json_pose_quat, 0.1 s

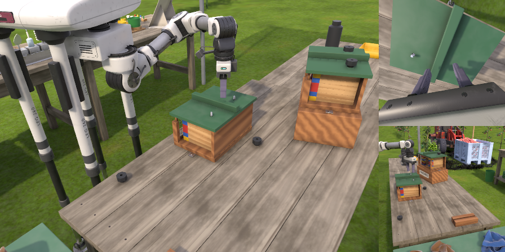R 609 81 212, 0 0 -100, -31 95 0, 54. Base. Camera 905 -844 672, -36 77 -53, 91 40 -5
{"arm": {"position": [0.609, 0.081, 0.212], "rotation": [0.000, 0.156, -0.988, -0.002], "gripper": 0.054}, "base": [0.000, 0.000, 0.000]}

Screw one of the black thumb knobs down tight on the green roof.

{"arm": {"position": [0.632, 0.082, 0.212], "rotation": [0.002, 0.341, -0.940, 0.003]}}
